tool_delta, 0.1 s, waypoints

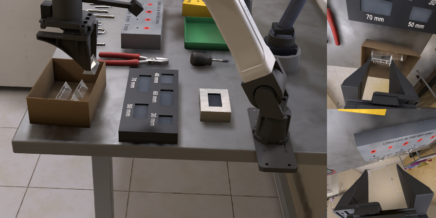R 2 452 1427, -68 69 -24, 17 -16 -97, 75. L -136 473 926, -4 100 -1, -9 -1 -100, 49. Camera 564, 1 54 84, 100 -3 0

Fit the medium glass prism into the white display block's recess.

L547503480500500501497
